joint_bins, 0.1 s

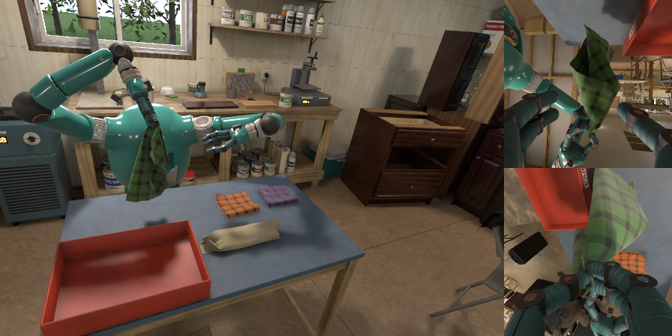R joints 148 59 -50 106 105 -101 -85, 429 -27 367, 45 31 -83, -89 18 -42, 0, tips 0 -6 143, 12 6 145, -12 7 145. L joints 109 96 -57 103 -12 69 23, 448 155 287, -14 -93 -34, 99 -15 1, 67, tips 0 43 145, 12 -42 146, -12 -42 146. Torso joints 321. Base. Camera 1330 -113 689, -79 40 -46, 40 91 11

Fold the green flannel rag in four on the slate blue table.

125 132 131 138 121 133 121 0 128 128 128 128 128 128 128 128 128 128 128 128 128 128 128 128 136 128 128 128 128 128 128 128 128 128 128 128 128 128
